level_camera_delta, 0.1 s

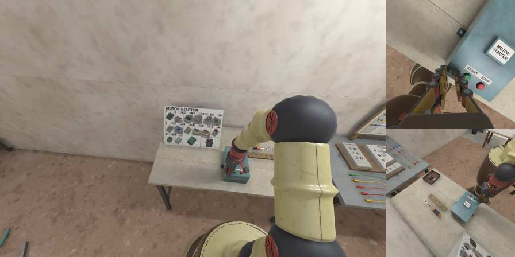R 218 849 412, -1 100 0, 87 1 50, 15. Base. Camera 972, 0 75 67, 100 0 0

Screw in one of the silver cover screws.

R503500503500436500500 B500500500
